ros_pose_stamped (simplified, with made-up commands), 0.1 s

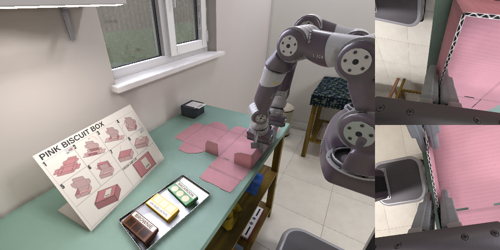R 365 -87 48, 0 33 -94, 100 1 0, 16. L 367 12 50, 0 -33 -94, 100 1 0, 7. Base. Camera 109 774 600, 59 -65 -47, -77 -64 -8
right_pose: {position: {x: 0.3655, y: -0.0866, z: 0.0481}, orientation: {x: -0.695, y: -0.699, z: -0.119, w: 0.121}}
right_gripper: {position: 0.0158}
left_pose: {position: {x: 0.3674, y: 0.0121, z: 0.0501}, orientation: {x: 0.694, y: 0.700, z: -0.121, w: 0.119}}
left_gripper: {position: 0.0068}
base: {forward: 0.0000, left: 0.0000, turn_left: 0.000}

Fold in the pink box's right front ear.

right_pose: {position: {x: 0.3766, y: -0.1087, z: 0.0464}, orientation: {x: -0.694, y: -0.698, z: -0.122, w: 0.126}}
right_gripper: {position: 0.0558}
left_pose: {position: {x: 0.3681, y: 0.0122, z: 0.0444}, orientation: {x: 0.689, y: 0.705, z: -0.121, w: 0.117}}
left_gripper: {position: 0.0000}
base: {forward: 0.0001, left: 0.0000, turn_left: 0.000}
